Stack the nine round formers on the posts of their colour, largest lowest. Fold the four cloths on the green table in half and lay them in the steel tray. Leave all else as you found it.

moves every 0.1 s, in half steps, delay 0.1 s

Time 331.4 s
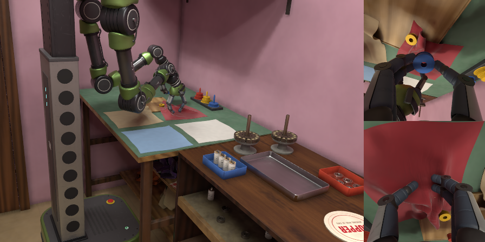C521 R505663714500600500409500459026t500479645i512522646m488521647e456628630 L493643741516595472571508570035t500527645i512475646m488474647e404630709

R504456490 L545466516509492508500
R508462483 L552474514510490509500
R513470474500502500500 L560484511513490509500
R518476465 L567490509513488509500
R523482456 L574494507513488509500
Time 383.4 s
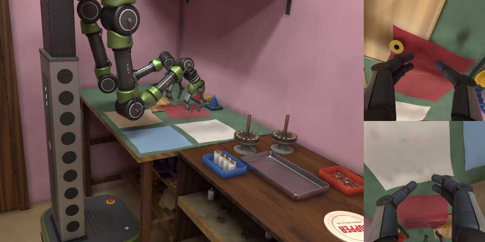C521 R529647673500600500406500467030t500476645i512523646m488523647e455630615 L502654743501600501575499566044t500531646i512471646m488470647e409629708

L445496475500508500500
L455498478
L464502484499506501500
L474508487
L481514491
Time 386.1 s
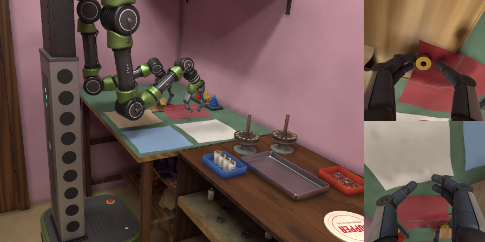C521 R529647673500600500406500467030t500476645i512523646m488523647e455630615 L486662736499600501579500561044t500531646i512471646m488470647e393631703

hold
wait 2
Lt500496500i500504500m500504500
Lt500495500i500505500m500505500
Lt500495500i500505500m500505500
Lt500495500i500505500m500505500
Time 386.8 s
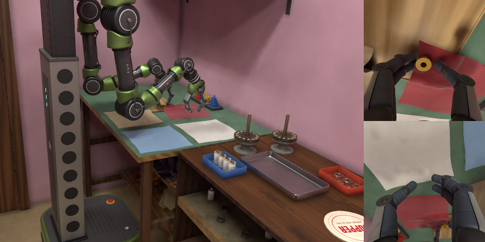C521 R529647673500600500406500467030t500476645i512523646m488523647e455630615 L486663736499600502580500561038t500528646i512473646m488473647e393631703

Lt500495500i500505500m500505500
Lt500495500i500505500m500505500
Lt500495500i500505500m500505500
Lt500499500i500505500m500501500
Li500505500
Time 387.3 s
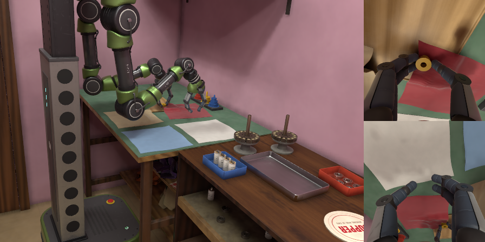C521 R529647673500600500406500467030t500476645i512523646m488523647e455630615 L486663736499600502580500561026t500522646i512480646m488478647e393631703

Lt500494498i500503499m500505499
Lt500489496i500506497m500508497
Lt500488496m500509497
hold
Lm500508498
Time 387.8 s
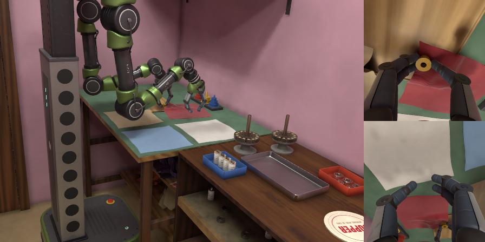C521 R529647673500600500406500467030t500476645i512523646m488523647e455630615 L486663736499600502580500561023t500521645i512481646m488479647e393631703

hold
hold
L499494499
L499490499
L500482500
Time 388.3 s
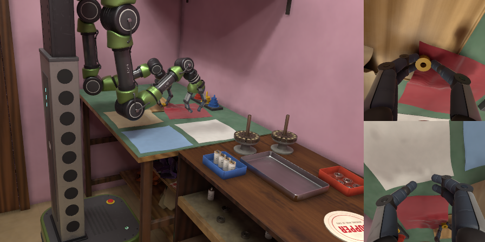C521 R529647673500600500406500467030t500476645i512523646m488523647e455630615 L486663736499600502580500561023t500520645i512481646m488479647e393631703

L500478500
L499474499
L499474499
L499476499
L499480499
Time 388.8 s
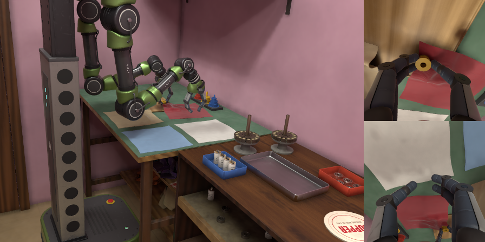C521 R529647673500600500406500467030t500476645i512523646m488523647e455630615 L486658736499600502580500561023t500520645i512481646m488479647e394631703

L499486499
L499490499
hold
L499496499
hold
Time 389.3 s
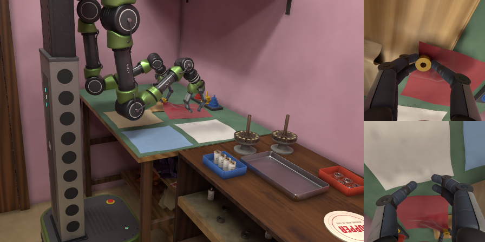C521 R529647673500600500406500467030t500476645i512523646m488523647e455630615 L486655736499600502580500561023t500520645i512481646m488479647e395631703

hold
R495500503
R489502509 L499498499499498499500
R483506519500498500500 L497498500497498497500
R476508527 L497498500494498497500
R471510536500496500500 L497498500493496496500
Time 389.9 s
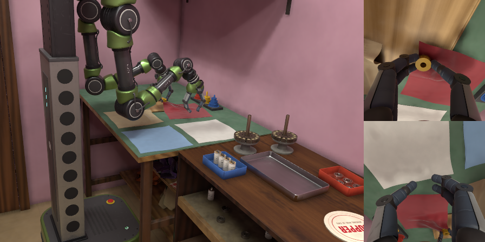C521 R527648675500600500406500466030t500476645i512523646m488523647e455630615 L486655736500600501579500561023t500520645i512481646m488479647e395631703

R465512542 L499498499491496495500
R461514546500496500500 L499498501491496495500
R460514547500496500500 L499500501488496495500
R459514549501496501500 L497500500488496495500
R459514549501496501500 L497500500488494495500
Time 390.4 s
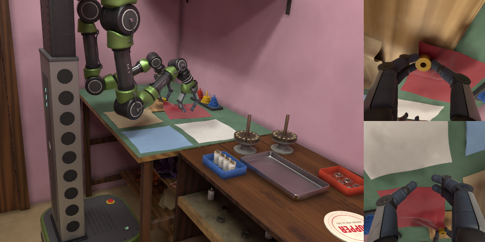C521 R520651684500600499407500464030t500476645i512523646m488523647e454630616 L486655736503600493577502563023t500520645i512481646m488479647e395631703

R459516549501496501500 L497498500490494493500
R460518547500494500500 L499498499490494493500
R463520547 L497498500491496495500
R463524544501496499500 L497500500491496495500
R467526540 L497500500491496495500
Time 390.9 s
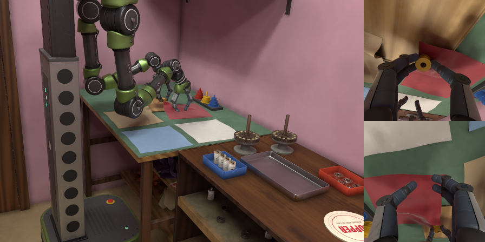C521 R512655695500600499408500461030t500476645i512523646m488523647e454630619 L486655736508599486575504566023t500520645i512481646m488479647e394631703

R471528533501496501500 L499500499491496495500
R476524527 L500498500493496496500
R481520521 L500498500494498497500
R487516515 L499498499494498497500
R491510510
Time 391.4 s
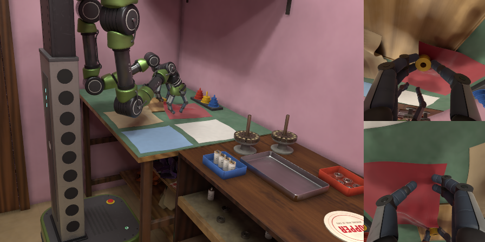C521 R506660702500600500409500459030t500476645i512523646m488523647e453630621 L486655737511597480573505568023t500520645i512481646m488479647e394631703

hold
hold
R499500499
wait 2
R499500499
R499502499
R499506499
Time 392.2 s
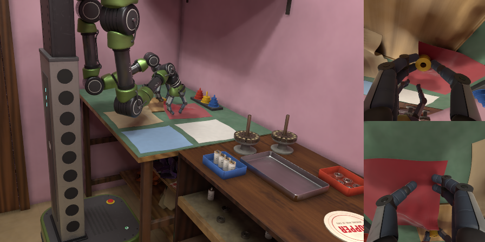C521 R505662703500600500409500459030t500476645i512523646m488523647e453630621 L486655736512597479573506568023t500520645i512481646m488479647e393631703

R499506499
R499508499
R499508499
R499508499
R499508499
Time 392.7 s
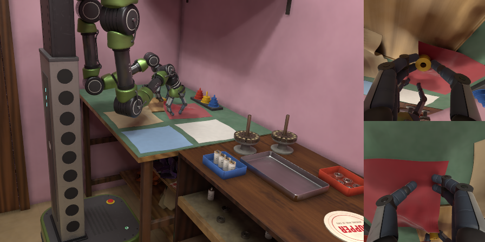C521 R505663703500600500409500459030t500476645i512523646m488523647e453630621 L486655736512597479573506568023t500520645i512481646m488479647e393631703

hold
hold
hold
hold
R500500497 L499498501
R500502497 L497494503
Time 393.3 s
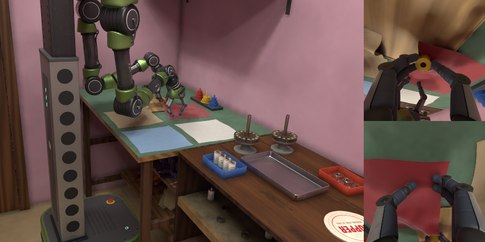C521 R505664703500600500409500459030t500476645i512523646m488523647e453630620 L486655736512597479573506568023t500520645i512481646m488479647e393631703

R499504499 L495492506
R499504499 L495488506
R499504499 L493488507
L493488507
L493490507
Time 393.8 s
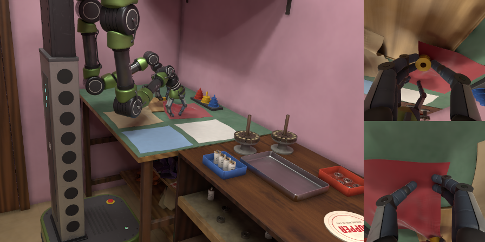C521 R505665703500600500409500459030t500476645i512523646m488523646e453630620 L486654738512597479573506568023t500520645i512481646m488479647e394631703

R500506500i500501501 L493490507
Rt500500501 L495490509
L495490509
R499506499 L495490509
L493490507
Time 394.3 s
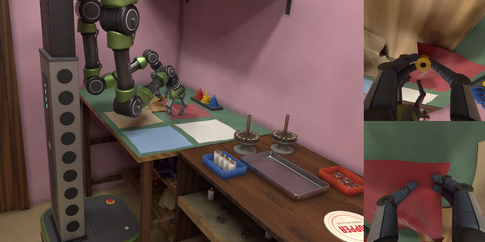C521 R506665703500600500409500459030t500477645i512523647m488523646e453630621 L484652740512597479573506568023t500520645i512481646m488479647e394631704

Rt500498500 L493488507i500507498m500509497
R497504497 L493488507
Rm500499500 L495488509
R499504499m500499501 L495490509
R499506499 L495490506
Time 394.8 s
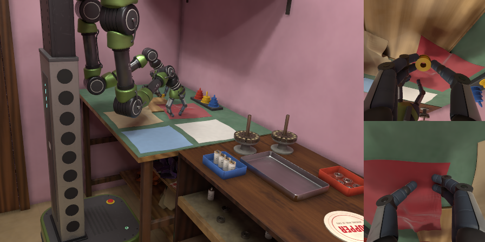C521 R505665703500600500409500459030t500476645i512523647m488523646e453630620 L483649742512597479573506568023t500520645i512481646m488479647e395631704

hold
R499504499
hold
Rt500499501
hold
Rt500490500i500509500m500508500 L503496500
R499500499t500488500i500511500m500510500 L509492502501498501500
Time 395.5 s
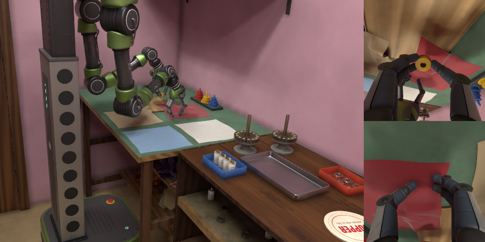C521 R505665703499600500409500459030t500476646i512523647m488523647e453630621 L483649742512597479573506568023t500520645i512481646m488479647e395631705

R499496499t500488500i500512500m500511500 L516486506503496503500
R499490499t500492500i500509500m500510500 L525478511504494504500
R499482499t500499500i500506500 L535468515506492503500
R501476499t500503500i500499500m500500499 L545460522507490504500
R504474498t500505500i500496500m500497500 L557460524509490505500
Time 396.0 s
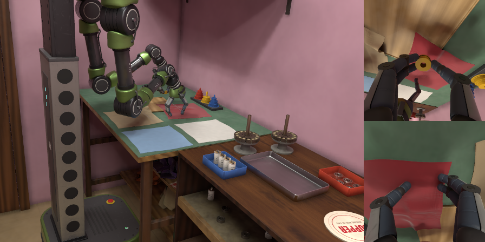C521 R505663703500600500409500459054t500464646i512535647m488535647e453630621 L488645745511598482570505571023t500520645i512481646m488479647e401631707

R507474498m500496500 L565464526509488508500
R511474499i500497500 L572470527509486508500
R514476499 L575478527510486507500
R518478498500502500500 L578486527510486507500
R520480496 L579492525510488507500
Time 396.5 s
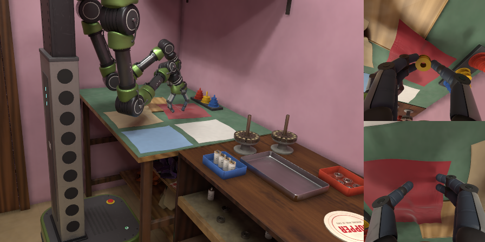C521 R508658703500600500409500459046t500468646i512531647m488531646e454629623 L503638751506599489563504578023t500520645i512481646m488479647e418627714

R522482496 L579494525509488505500
R525484499500502497500 L579494525509488505500
R525486499 L579496525509486505500t500489496i500508498m500509497
R527486497 L579496525510486507500t500487496i500509498m500511497
R527486497500502500500 L579498525509488505500t500487495i500510497
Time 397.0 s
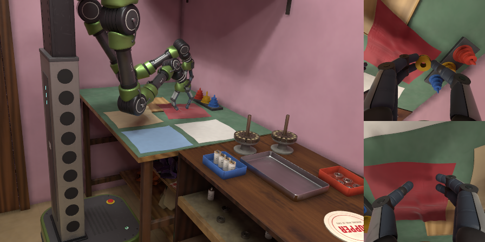C521 R513654703501600500408500460045t500468646i512531647m488531646e456629625 L520638757502600496555502584023t500520645i512481646m488479647e434619718

R528486498 L581498524509492502500
R528486498500504500500 L579498525
R527486497 L578500524
R524486497 L572500522
R523486499 L566502519
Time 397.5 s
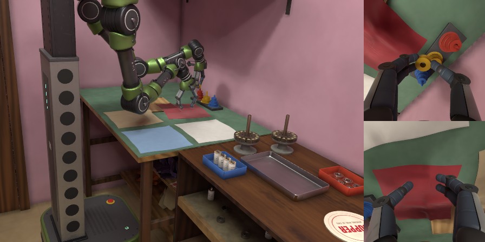C521 R519652702500600500407500462045t500468646i512531647m488531646e459628628 L537638763499600500551500586023t500519645i512481646m488479647e449609721

R520488499500502500500 L555500517
R514490499 L546502515
R511492499 L535506509
R511494499 L523512507t500492498i500507498m500509498
R510494498 L513516504
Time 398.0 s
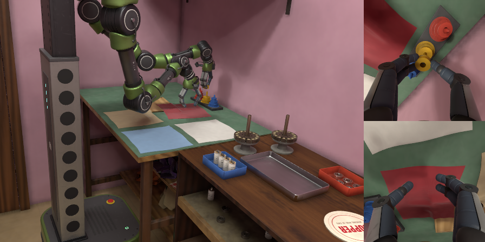C521 R523650702500600500407500463045t500468646i512531647m488531646e462627630 L549639766500600500551500586023t500519645i512481646m488479647e458599724

R507494498 L506516503
R504496498 L501512499
hold
hold
L499498499
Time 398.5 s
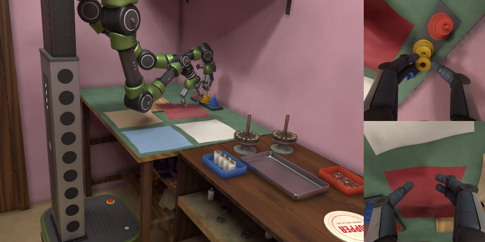C521 R525649702500600500407500463045t500468646i512531647m488531646e463627630 L550642767500600500551500586023t500520645i512481646m488479647e459598725

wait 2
L497500500
L494502500
L494504500
L494506500
L496508499
L496510499
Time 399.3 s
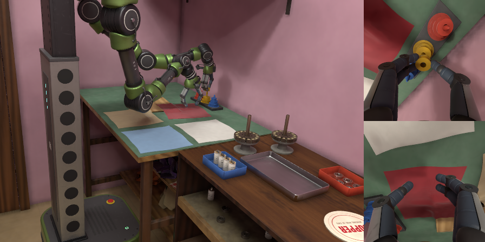C521 R525649702500600500407500463045t500468646i512531647m488531646e463627630 L550643767500600500551500586023t500520645i512481646m488479647e459598725

L496510499
L499510499
L499510499
L499510499
L497510500
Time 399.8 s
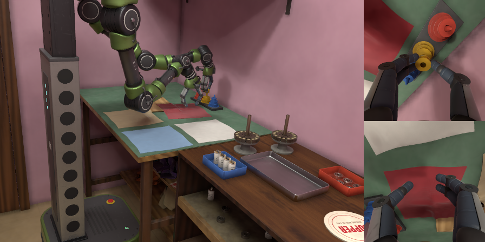C521 R525649702500600500407500463045t500468646i512531647m488531646e463627630 L550645767500600500551500586023t500520645i512481646m488479647e459599724

L497512500
L497512500
L499512499
L499512499
L499510499
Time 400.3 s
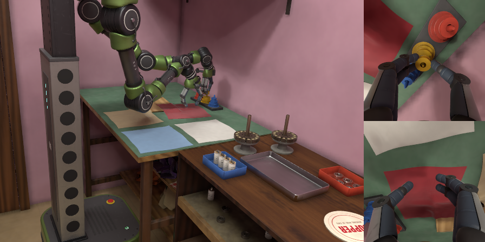C521 R525649702500600500407500463045t500468646i512531647m488531646e463627630 L550648767500600500551500586023t500520645i512481646m488479647e458599724

L497512500
L496512499
L496510499
L499506499
L499504499
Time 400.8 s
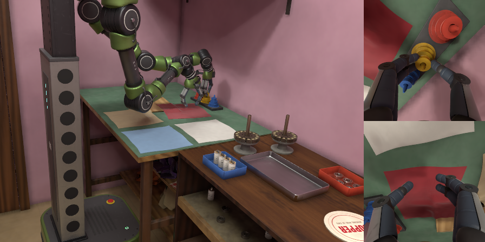C521 R525649702500600500407500463045t500468646i512531647m488531646e463627630 L549651767500600500551500586023t500520645i512481646m488479647e458599724

L497502500
hold
L497500500
hold
hold
Lt500495499i500504499m500504499
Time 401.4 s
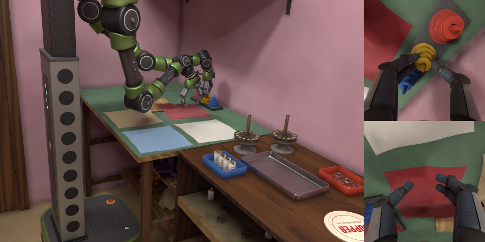C521 R525649702500600500407500463045t500468646i512531647m488531646e463627630 L549652767500600500551500586023t500520645i512481646m488479647e458599724

Lt500501500i500501500m500501500
Lt500502500i500498500m500498500
Lt500503500i500497500m500497500
Lt500503500i500496500m500496500
L499498499t500507500i500492500m500492500
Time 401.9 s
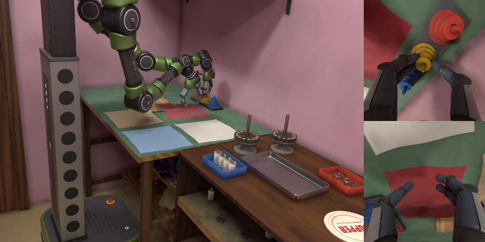C521 R525649702500600500407500463045t500468646i512531647m488531646e463627630 L549652767500600500551500586029t500523645i512479647m488476647e458599724

Lt500508500i500491500m500493499
hold
hold
hold
L499494499
R497498497 L499486499
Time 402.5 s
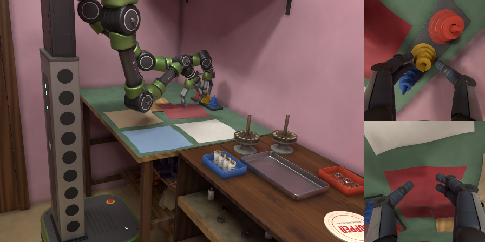C521 R525649702500600500407500463045t500468646i512531647m488531646e463627630 L549652767500600500551500586045t500531646i512470647m488469647e458599724

R495498493 L499474499
R492500490 L499462499
R489500488 L497454497
R487500488 L497448497
R487500488501498499500 L494450497
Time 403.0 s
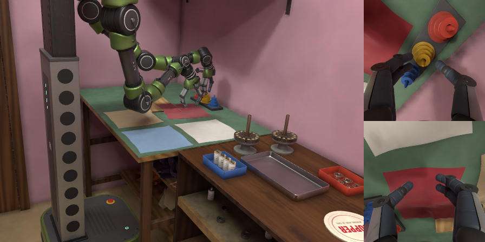C521 R524649701500600500407500463045t500468646i512531647m488531646e462627629 L550647767500600501551499586045t500531646i512469647m488469647e458599724

R488502489 L491456495
R488502489 L482468490499502501500
R488500489500498500500 L476480484499506501500
R487500488 L468490476500510500500
R485502487500496500500 L460498470500512500500
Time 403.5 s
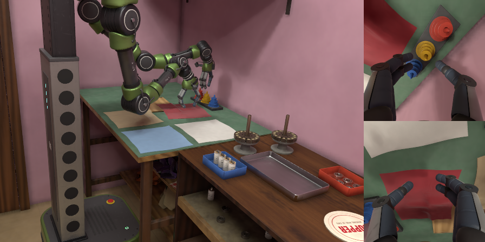C521 R522650699501600500408501462045t500468646i512531647m488531646e460628627 L547638766500600500552500585045t500531646i512469647m488469647e457600724

R484502485 L448506462500514500500
R482502484500496500500 L438510455499518501500
R481502483500496500500 L429512450500520500500
R478504480 L423514445499522501500
R476504479500496500500 L422514443500522500500
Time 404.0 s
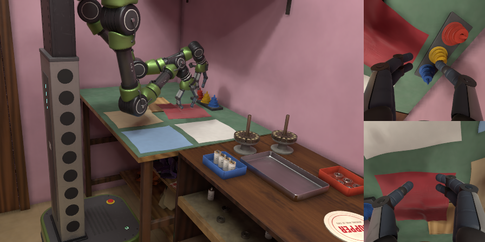C521 R518650696501600500409501459045t500468646i512531647m488531646e457629623 L536640758500600500561500579045t500531646i512469647m488469647e447611719

R476504479500496500500 L420516442499522501500
R476504479500494500500 L420516442499520501500
R478502480 L422518440499520501500
R478504480500496500500 L422518440499518501500
R478504480500496500500 L423518439499516501500
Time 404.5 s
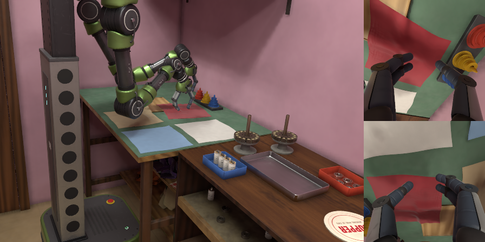C521 R514651692501600500410501456045t500468646i512531647m488531646e454630618 L520643745500600500573500568045t500531646i512469647m488469647e430622713

R476504479 L423518439500514500500
R478502477500496500500 L425520440500512500500
R479502478500496500500 L425520440500512500500
R479504478500494500500 L426520439499512501500
R479504481 L429520442499512501500
